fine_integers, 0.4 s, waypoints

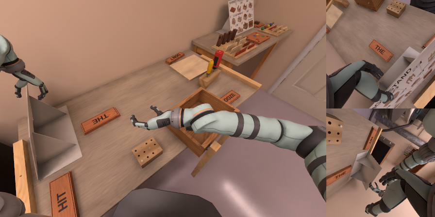R 393 122 1006, 65 71 -26, -74 67 0, 63, tips 13 1 104, 18 77 105, 4 78 105. L 428 612 996, -42 48 -77, -52 57 64, 46, tips 12 -10 105, 18 -68 106, 3 -68 106. Base. Head 8 44. Camera 136 14 1368, 62 10 -78, 13 -99 -1
39291,12217,100566,-7567,17183,5784,6337,1316,142,10410,1771,7706,10544,369,7771,10521,42776,61188,99605,9942,-25650,-9317,4590,1223,-976,10494,1821,-6822,10578,343,-6830,10551,0,0,0,1358,7746

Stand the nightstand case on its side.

39263,12197,100575,-7563,17174,5792,6371,1313,139,10406,1767,7725,10542,365,7752,10520,44256,45767,98662,7649,-30058,-7948,4587,1235,-982,10496,1817,-6844,10579,328,-6816,10557,-1,0,1,1368,7738
